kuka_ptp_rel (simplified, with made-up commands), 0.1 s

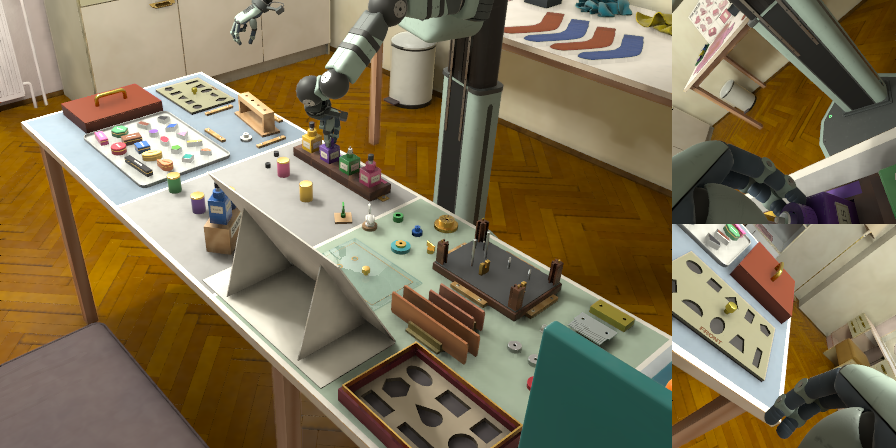R joints 145 50 -24 103 -13 8 -51, 472 -486 116, 9 -2 -100, 99 -8 10, 24, tips 12 21 105, 20 57 106, 5 58 106, -8 34 55. L joints 102 12 -9 59 -63 -63 -98, 482 224 80, 0 0 -100, 71 70 0, 15, tips 13 -23 104, 19 -51 105, 4 -52 105, -9 -36 46. Torso joints 743. Base. Camera 1173 1754 942, -35 -75 -56, -91 42 0

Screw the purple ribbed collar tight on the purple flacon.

R: PTP_REL {A1 0.11, A2 -0.02, A3 -0.09, A4 0.11, A5 -0.01, A6 0.05, A7 -0.02}
R: GRIP(24.6)
L: PTP_REL {A1 -0.11, A2 -0.07, A3 0.10, A4 -0.30, A5 -0.19, A6 -0.59, A7 -0.30}
L: GRIP(0.9)
L: SET_thumb({thumb_x -1.6, thumb_y -0.3, thumb_z 0.1})
